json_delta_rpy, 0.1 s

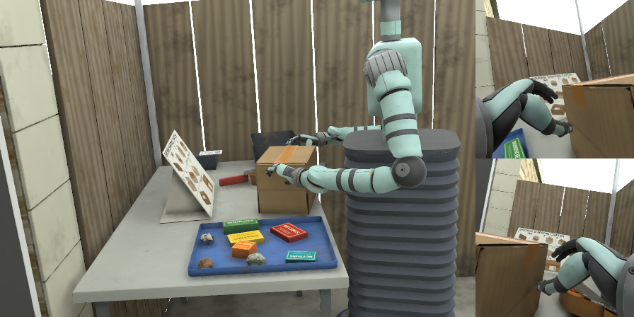R 378 -199 158, 42 71 -56, 82 -4 57, 52, tips 13 7 105, 18 71 105, 3 72 105. L 370 154 157, 46 -70 -55, -81 -8 -57, 52, tips 13 -7 104, 18 -71 105, 3 -71 105. Base. Camera -5 1746 660, 30 -92 -25, -95 -29 -8

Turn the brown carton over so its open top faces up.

{"right": {"position": {"x": 0.9, "y": -0.3, "z": -0.6}}, "left": {"position": {"x": 0.8, "y": -0.3, "z": -1.0}}}
